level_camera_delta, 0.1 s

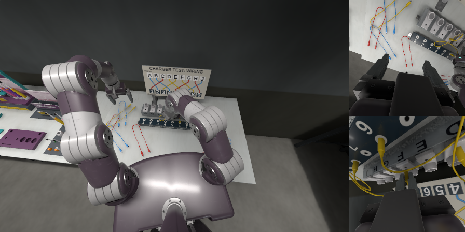R 47 790 539, 37 71 60, -86 1 52, 11. L -317 571 465, 0 100 0, 99 0 15, 94. Base. Camera 905, 0 85 53, 100 0 0

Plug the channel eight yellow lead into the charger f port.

R501507501500500500489 L500500500 B500500500
